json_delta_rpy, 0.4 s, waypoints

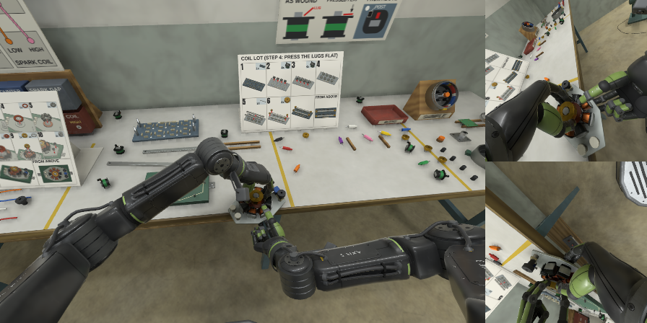R 421 -102 822, 98 19 2, 2 2 -100, 40, tips 14 20 124, 24 75 126, 6 76 125, -10 43 56, -22 42 51. L 461 -83 853, 0 1 -100, -34 94 1, 36, tips 15 -23 124, 24 -72 125, 6 -75 125, -10 -43 56, -22 -42 51. Base. Head -6 46. Camera 103 -9 1375, 69 -7 -72, -10 -100 0

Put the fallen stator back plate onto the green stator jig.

{"right": {"position": {"x": 0.0, "y": 0.0, "z": 2.0}, "rotation": {"roll": 0.0, "pitch": 0.3, "yaw": 0.0}, "grip": 0.53, "thumb": {"thumb_x": 0.5, "thumb_y": -7.4, "thumb_z": -0.1}, "index": {"index_x": -0.8, "index_y": 4.2, "index_z": -0.7}, "middle": {"middle_x": 1.0, "middle_y": 4.5, "middle_z": -0.8}, "ring": {"ring_x": 0.1, "ring_y": -2.0, "ring_z": 7.9}, "little": {"little_x": 0.5, "little_y": -1.9, "little_z": 5.6}}, "left": {"position": {"x": 0.0, "y": 0.2, "z": 0.6}, "rotation": {"roll": -0.3, "pitch": -0.4, "yaw": 0.2}, "grip": 0.22, "thumb": {"thumb_x": 1.9, "thumb_y": -20.6, "thumb_z": -5.7}, "index": {"index_x": -1.8, "index_y": 12.2, "index_z": -2.9}, "middle": {"middle_x": 0.6, "middle_y": 9.5, "middle_z": -2.9}, "ring": {"ring_x": -0.1, "ring_y": -0.1, "ring_z": -0.1}, "little": {"little_x": 0.4, "little_y": -0.1, "little_z": 0.0}}, "base": {"forward": -0.2, "left": 0.0, "turn_left": 0.0}, "head": {"pan": 0.0, "tilt": 0.1}}
